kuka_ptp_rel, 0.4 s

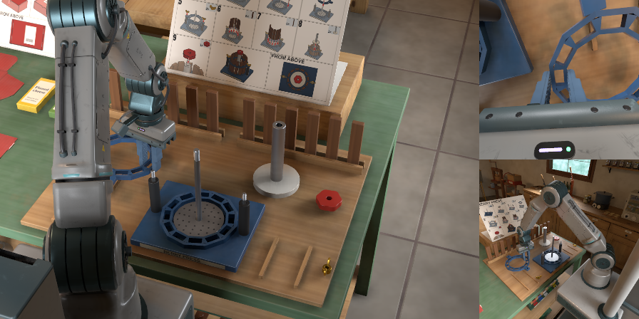R joints -24 41 -13 107 17 36 11, 527 124 59, -5 1 -100, 18 98 0, 24. Torso joints 545. Base. Camera -614 -482 1186, 71 25 -66, 33 -94 1

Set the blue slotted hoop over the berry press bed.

PTP_REL {A1 1.78, A2 -11.44, A3 -0.13, A4 0.86, A5 -7.19, A6 9.22, A7 -14.83}
GRIP(15.1)
